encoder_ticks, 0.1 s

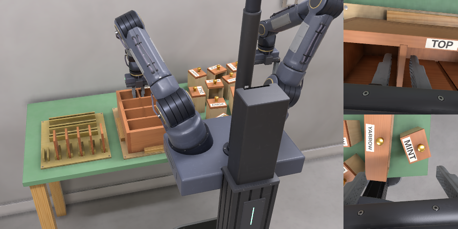R joints 6 3 5 126 -26 54 14, 320 -257 245, 0 0 -100, 1 -100 0, 110. L joints 6 47 -1 90 -29 43 13, 518 254 94, 0 0 -100, -1 -100 0, 28. Torso joints 576. Base. Camera -1039 509 1147, 78 -21 -59, -26 -97 0
2120,2077,2104,3485,1757,2657,2207,110,2122,2584,2038,3076,1722,2541,2199,28,576,0,0,2048

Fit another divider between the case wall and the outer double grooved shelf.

2120,2077,2104,3485,1756,2657,2207,110,2118,2569,2041,3077,1727,2556,2197,28,576,0,0,2048
